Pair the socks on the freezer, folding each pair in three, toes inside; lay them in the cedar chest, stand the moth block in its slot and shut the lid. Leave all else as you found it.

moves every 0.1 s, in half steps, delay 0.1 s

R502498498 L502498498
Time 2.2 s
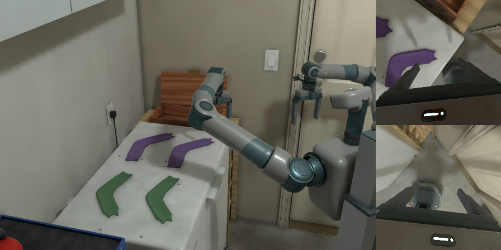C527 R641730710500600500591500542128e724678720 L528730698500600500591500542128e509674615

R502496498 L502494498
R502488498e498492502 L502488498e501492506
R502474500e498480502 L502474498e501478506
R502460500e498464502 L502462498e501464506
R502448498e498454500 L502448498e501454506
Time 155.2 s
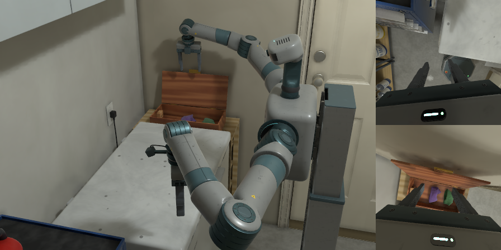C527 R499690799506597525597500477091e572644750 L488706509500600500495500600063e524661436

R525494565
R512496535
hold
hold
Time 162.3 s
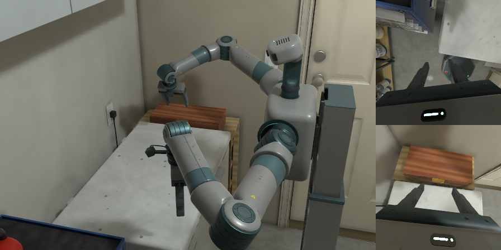C527 R480714732516583554596500472092e543641735 L488706509500600500495500600063e524661436

hold
hold
hold
hold
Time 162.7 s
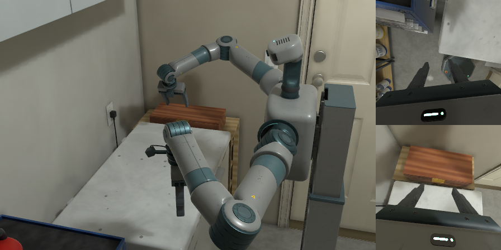C527 R480714731516583554596500472092e543641735 L488706509500600500495500600063e524661436

hold
hold
hold
hold
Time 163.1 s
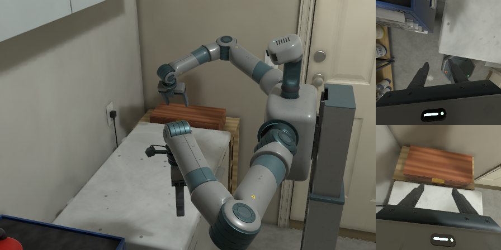C527 R480714732516583554596500472092e543641735 L488706509500600500495500600063e524661436

done
